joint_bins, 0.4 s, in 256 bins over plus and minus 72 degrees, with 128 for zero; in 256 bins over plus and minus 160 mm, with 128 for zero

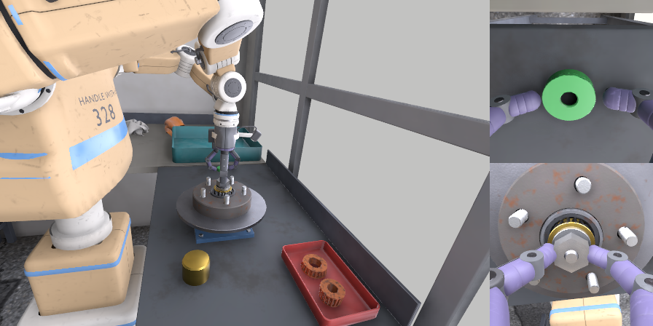R joints 113 -11 -109 87 -67 23 -70, 344 -1 136, 0 0 -100, -18 -98 0, 23, tips 0 -20 145, 0 20 146. L joints 97 41 -124 91 -59 4 -37, 405 351 0, 0 0 -100, 100 6 0, 49, tips 0 33 131, 0 -33 131. Torso joints 487. Base. Camera 238 -574 427, 25 89 -38, 97 -24 8

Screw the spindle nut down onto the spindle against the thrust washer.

124 129 133 127 122 125 214 16 128 128 128 128 128 128 128 128 128 128 128 128 128 104 128 128 128 128 128 128 128 128 128 128
